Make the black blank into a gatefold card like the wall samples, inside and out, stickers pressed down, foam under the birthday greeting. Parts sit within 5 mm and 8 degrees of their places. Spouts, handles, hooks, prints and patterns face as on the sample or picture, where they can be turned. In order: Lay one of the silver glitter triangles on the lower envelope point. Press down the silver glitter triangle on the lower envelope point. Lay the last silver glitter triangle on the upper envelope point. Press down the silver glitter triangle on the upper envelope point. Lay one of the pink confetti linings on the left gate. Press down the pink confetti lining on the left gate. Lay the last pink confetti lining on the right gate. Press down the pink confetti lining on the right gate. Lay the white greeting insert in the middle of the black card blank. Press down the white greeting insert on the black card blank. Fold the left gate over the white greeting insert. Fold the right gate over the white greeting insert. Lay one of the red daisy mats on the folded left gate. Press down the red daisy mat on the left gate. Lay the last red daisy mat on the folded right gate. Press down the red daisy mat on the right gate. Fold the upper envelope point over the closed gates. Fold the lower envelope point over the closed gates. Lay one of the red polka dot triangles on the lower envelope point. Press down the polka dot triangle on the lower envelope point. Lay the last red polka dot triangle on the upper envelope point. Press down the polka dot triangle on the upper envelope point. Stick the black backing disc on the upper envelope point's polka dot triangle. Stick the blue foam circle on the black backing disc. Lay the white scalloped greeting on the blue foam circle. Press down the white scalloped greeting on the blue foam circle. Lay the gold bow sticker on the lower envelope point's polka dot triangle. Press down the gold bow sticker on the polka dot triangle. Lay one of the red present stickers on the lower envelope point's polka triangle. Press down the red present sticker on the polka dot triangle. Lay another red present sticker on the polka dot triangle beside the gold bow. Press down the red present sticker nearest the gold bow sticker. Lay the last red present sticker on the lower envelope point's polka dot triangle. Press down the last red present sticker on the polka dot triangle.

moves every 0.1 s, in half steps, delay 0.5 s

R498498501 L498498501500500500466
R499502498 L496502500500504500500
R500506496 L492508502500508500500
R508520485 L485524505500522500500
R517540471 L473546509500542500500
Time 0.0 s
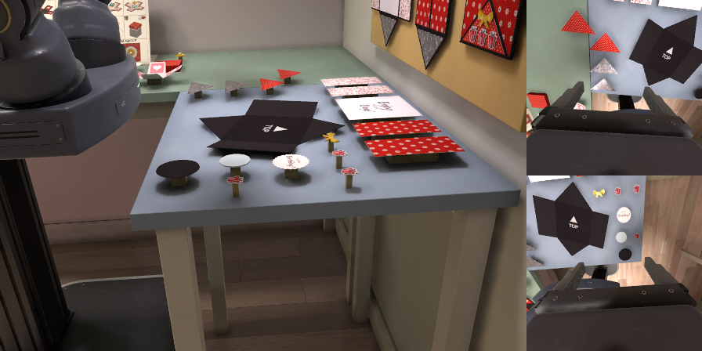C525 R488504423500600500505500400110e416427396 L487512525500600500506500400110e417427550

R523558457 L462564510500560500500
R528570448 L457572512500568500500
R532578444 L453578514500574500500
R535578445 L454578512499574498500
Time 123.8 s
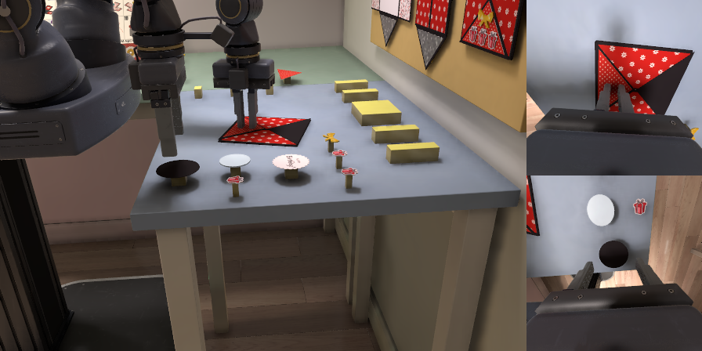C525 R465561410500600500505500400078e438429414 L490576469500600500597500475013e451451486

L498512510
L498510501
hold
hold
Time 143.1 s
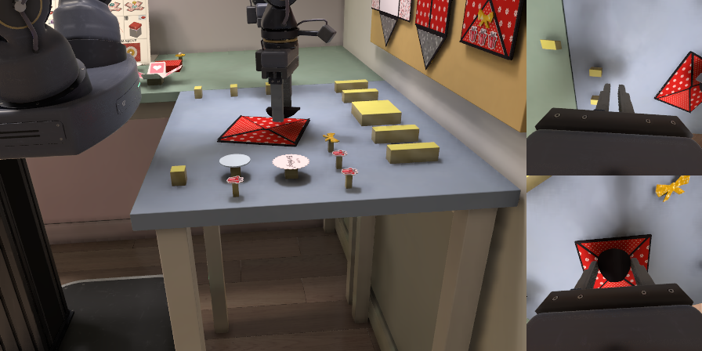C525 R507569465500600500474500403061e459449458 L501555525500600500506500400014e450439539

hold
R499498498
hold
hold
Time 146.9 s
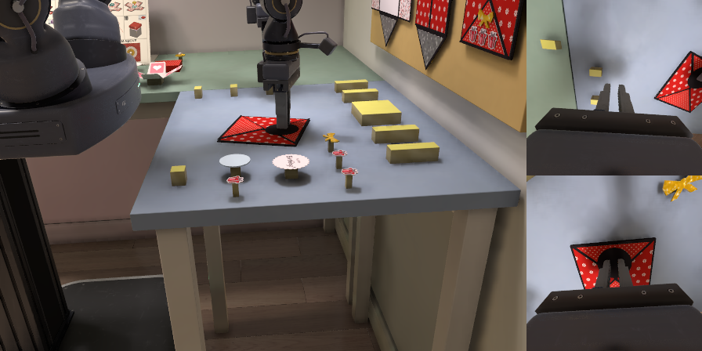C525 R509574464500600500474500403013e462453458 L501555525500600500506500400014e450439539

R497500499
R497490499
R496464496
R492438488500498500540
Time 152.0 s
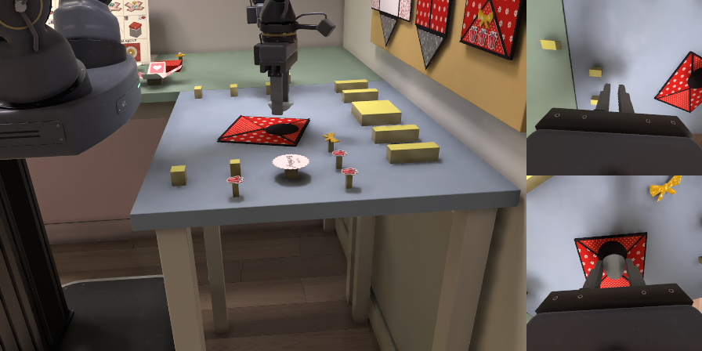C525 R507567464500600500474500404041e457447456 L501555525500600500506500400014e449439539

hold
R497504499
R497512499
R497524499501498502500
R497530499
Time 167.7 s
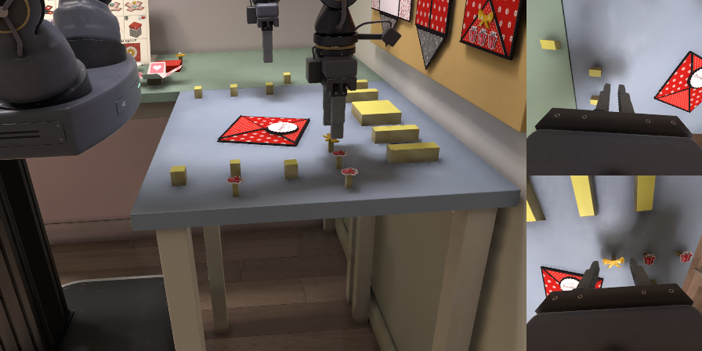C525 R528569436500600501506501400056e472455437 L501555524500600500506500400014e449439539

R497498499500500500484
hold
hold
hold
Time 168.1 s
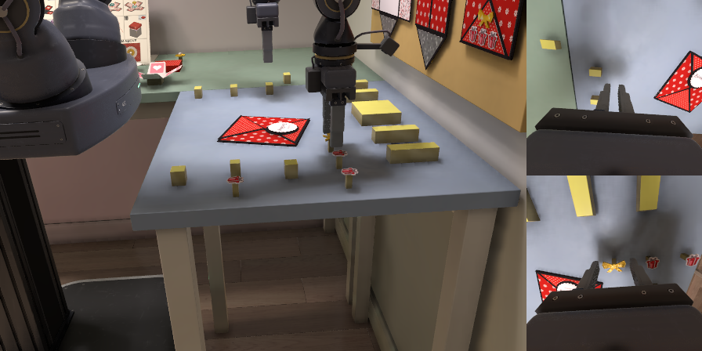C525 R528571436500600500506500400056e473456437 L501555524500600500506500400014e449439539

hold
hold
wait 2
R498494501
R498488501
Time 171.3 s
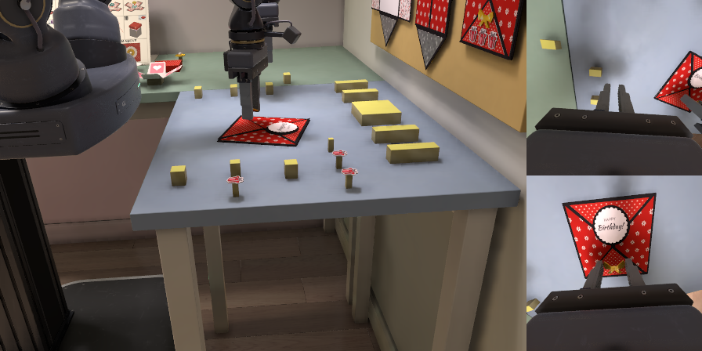C525 R492570469500600500474500403040e451444460 L501555524500600500506500400014e450439539

hold
hold
hold
hold
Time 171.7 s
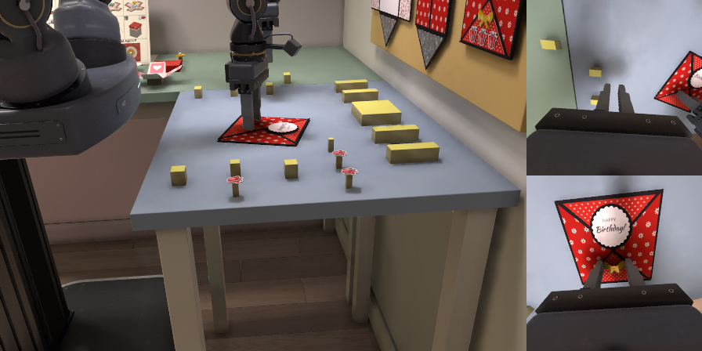C525 R492575469500600500474500403040e454448462 L501555524500600500506500400014e450439539

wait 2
R497494499
R495488498500500500460
R495490498500500500460
R497496499500500500460
hold
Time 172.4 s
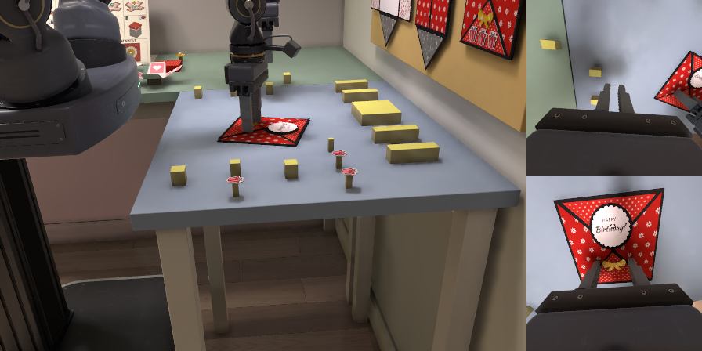C525 R492575469500600500474500403051e455448462 L501555524500600500506500400014e450439539

R500498500499500498460
hold
hold
R497500499
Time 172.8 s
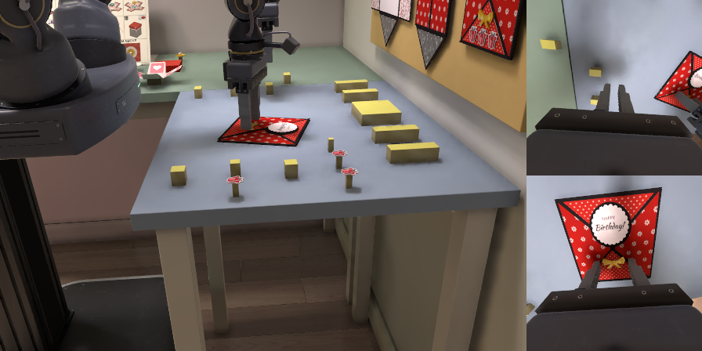C525 R492574469500600500474500403051e454447462 L501555524500600500506500400014e450439539

R497502499
R497508499
R499514498
R499510498
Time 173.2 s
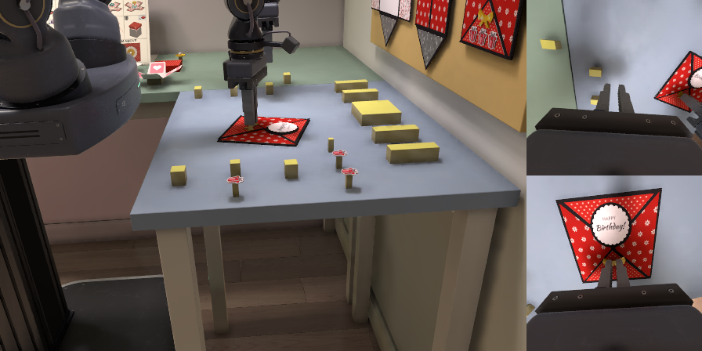C525 R492574469501600500474500403007e453447462 L501555524500600500506500400014e450439539

hold
hold
R499500498
R499490498500500500500
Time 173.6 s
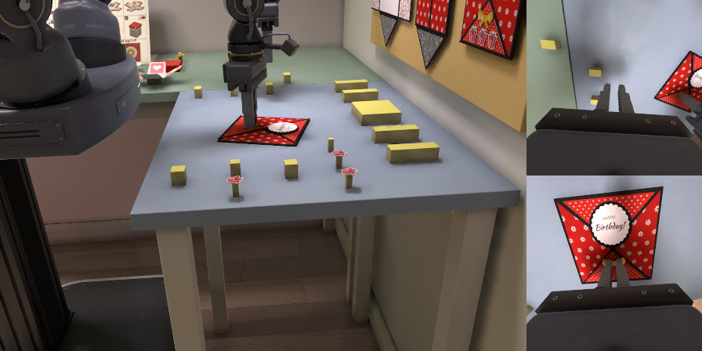C525 R492575469501600500474500403007e454448462 L501555524500600500506500400014e450439539

R501466497
R504444491500498500528
R521440470500494500500
R539446445500490500500
R551468428500486500500
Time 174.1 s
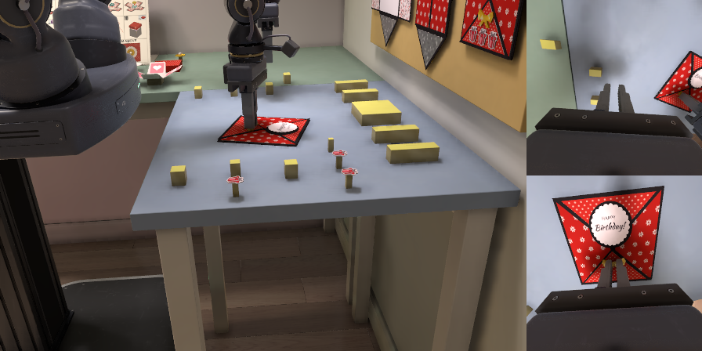C525 R492575469500600500474500403007e454448462 L501555524500600500506500400014e450439539

R558490420500486500500
R562498418500486500500
R560498419500484500500
R560498419499484498500
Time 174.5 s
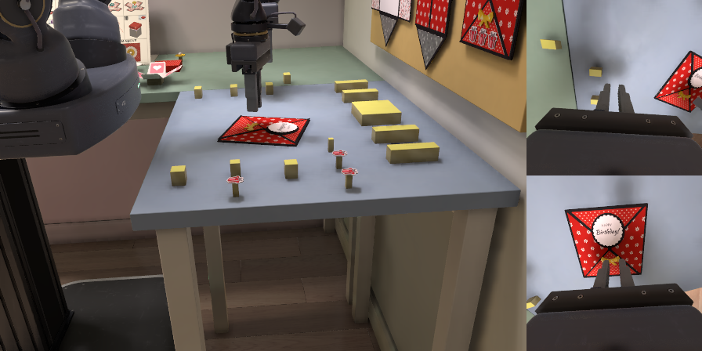C525 R495564464500600500477500403024e450442458 L501555525500600500506500400014e450439539

R559498417499486498500
R559500417500486500500e538526456
R557502422500486500500
R551514432500486500500
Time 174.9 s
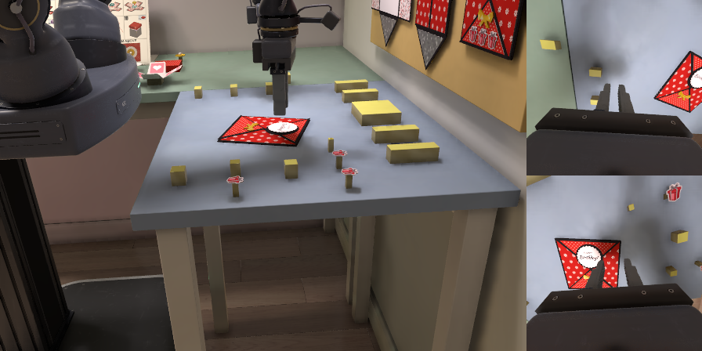C525 R508562447500600500488500401035e457442445 L501555524500600500506500400014e450439539

R539526447499490498500
R520536472499496498500
R505538493
R499528498
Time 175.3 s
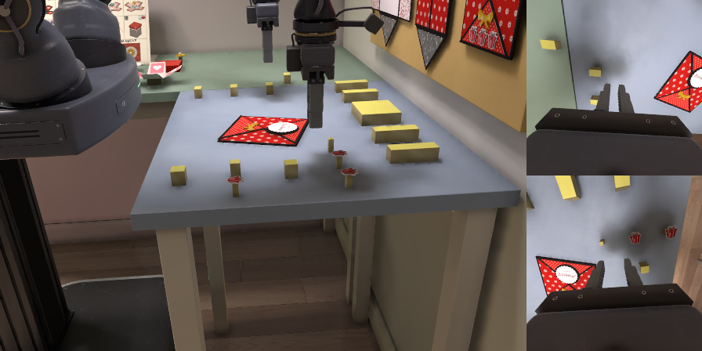C525 R521562428500600500499500400035e465446434 L501555524500600500506500400014e450439539

R498514501
R498504501
hold
hold
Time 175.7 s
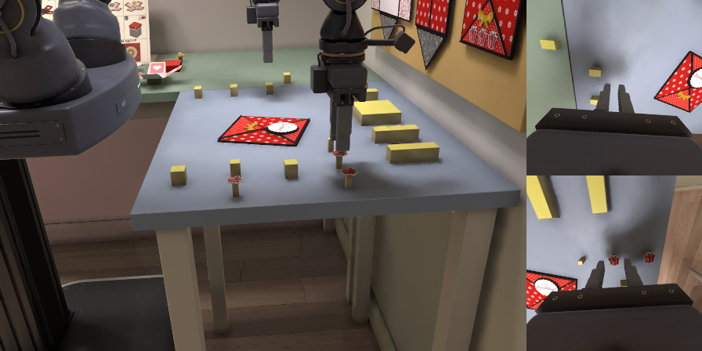C525 R528568419500600500506500400035e472454427 L501555524500600500506500400014e450439539

hold
R498498501500500500484
hold
hold
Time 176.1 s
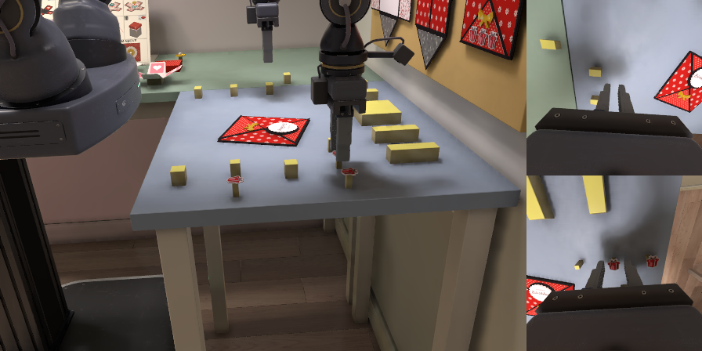C525 R528571419500600500505500400035e474456427 L501555524500600500506500400014e450439539

R497498499
hold
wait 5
R498496501500500500496
R498494501
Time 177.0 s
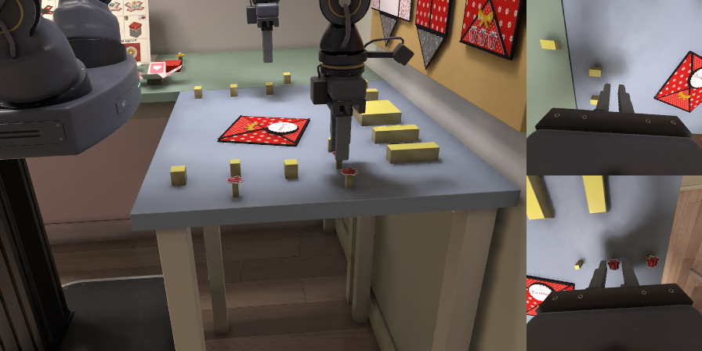C525 R528571419500600500505500400023e474456427 L501555524500600500506500400014e450439539

R498480501
R498462501
R484458517500502500500
R463468547500506500500
R448480571500510500500
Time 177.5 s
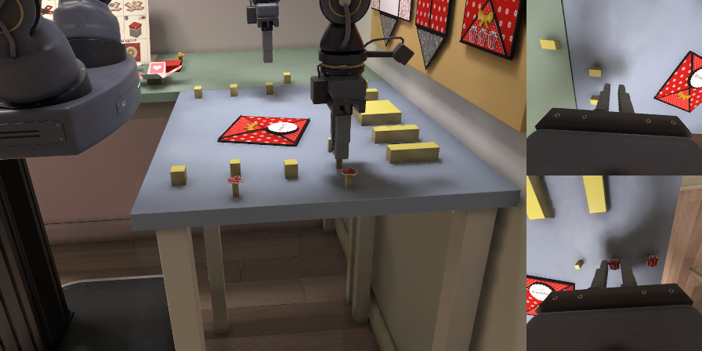C525 R528571419500600500505500400023e474456427 L501555524500600500506500400014e450439539

R440490581500512500500
R436498583500514500500
R436500583500514500500
R438500582501512502500e464486558
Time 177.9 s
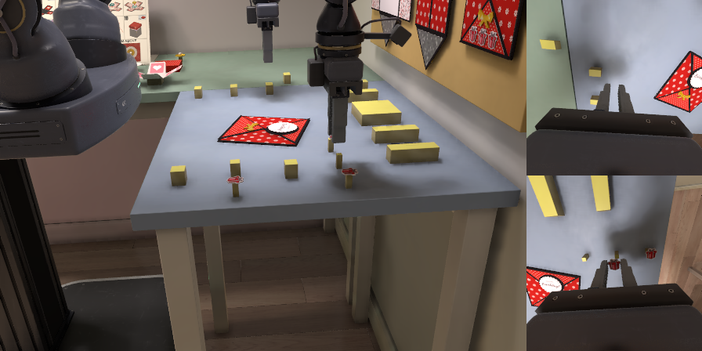C525 R526564422500600500504500400023e471452428 L501555524500600500506500400014e450439539

R437498580501512502500
R437498580500514500500
R438500582500514500500
R436500583500512500500
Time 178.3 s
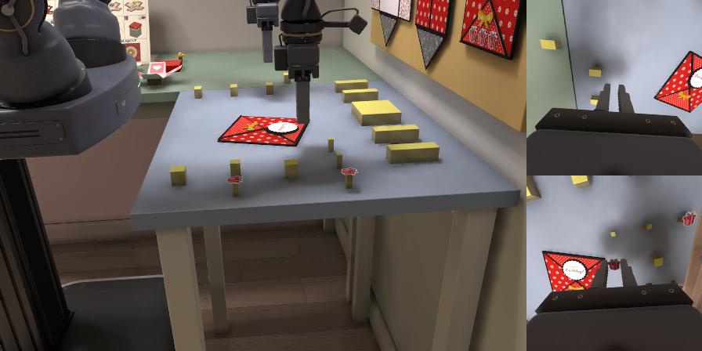C525 R514563440500600500494500400023e463445438 L501555524500600500506500400014e450439539

R437498580500512500500
R447508569501510502500
R461528551501508502500
R479532529
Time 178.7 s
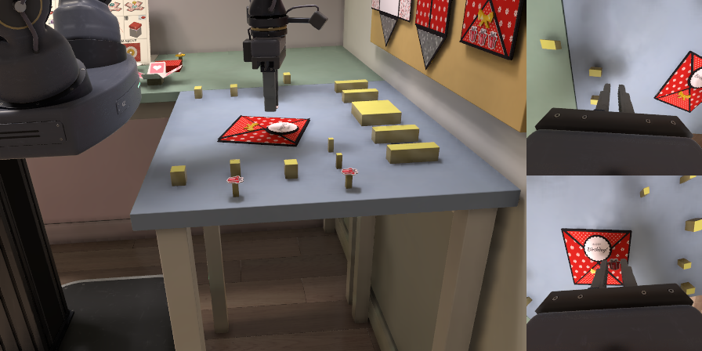C525 R500563458500600500484500401023e454442450 L501555524500600500506500400014e450439539

R490522512502502499500
R496510502
hold
R499500498
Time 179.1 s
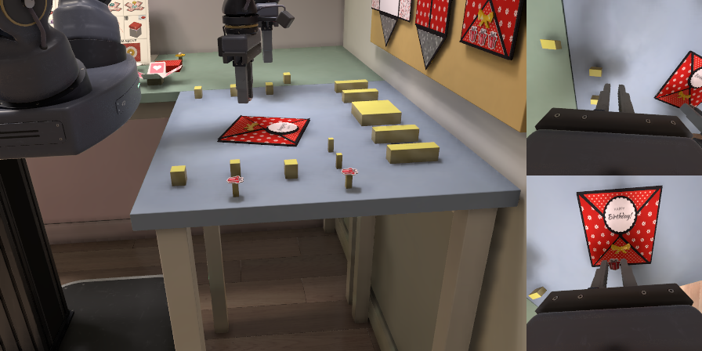C525 R488564475500600499476499403023e445441462 L501555524500600500506500400014e450439539

hold
hold
R499504498
R499510498
